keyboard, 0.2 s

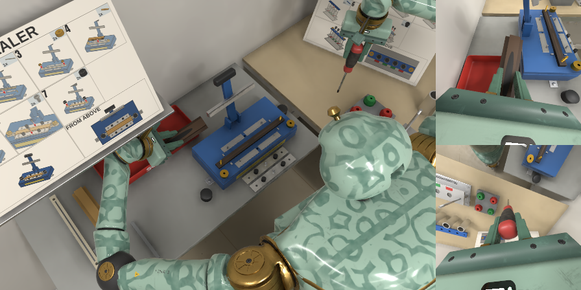R 366 810 731, 0 100 0, -95 0 30, 29. L -116 1008 585, 60 59 54, 55 19 -82, 24. Base. Camera 1096, 1 87 49, 100 -1 0

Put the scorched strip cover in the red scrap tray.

R> x28 L> a25 f8 w7 k3 q1 j1 x24
